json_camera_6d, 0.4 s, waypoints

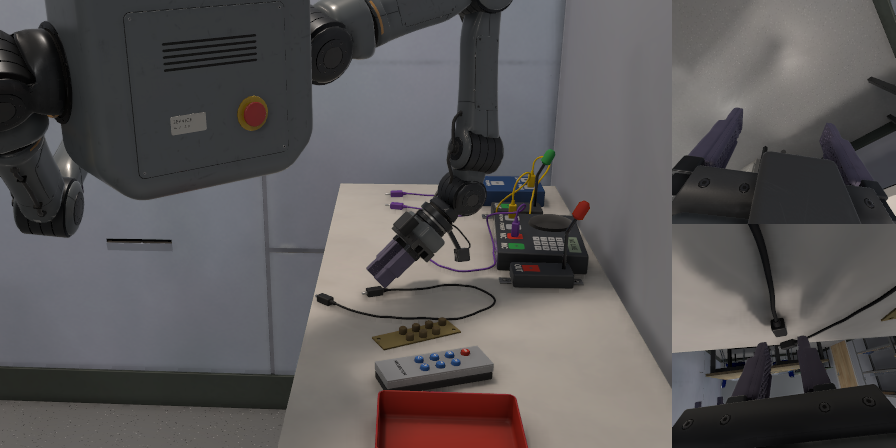R 79 90 1465, -71 70 2, 30 32 -90, 33. L -476 -62 1667, 1 94 35, 81 -21 55, 94. Base. Camera 1416, -1 -94 -35
{"right": {"position": [0.079, 0.090, 1.465], "rotation": [0.637, 0.632, 0.442, 0.300, 0.325, -0.897], "gripper": 0.033}, "left": {"position": [-0.476, -0.062, 1.667], "rotation": [-0.587, -0.275, 0.761, 0.809, -0.213, 0.547], "gripper": 0.094}, "base": [0.000, 0.000, 0.000]}

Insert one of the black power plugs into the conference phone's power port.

{"right": {"position": [0.079, 0.109, 1.473], "rotation": [0.638, 0.634, 0.437, 0.292, 0.326, -0.899], "gripper": 0.033}, "left": {"position": [-0.476, -0.062, 1.667], "rotation": [-0.587, -0.275, 0.761, 0.809, -0.213, 0.547], "gripper": 0.094}, "base": [0.000, 0.000, 0.000]}
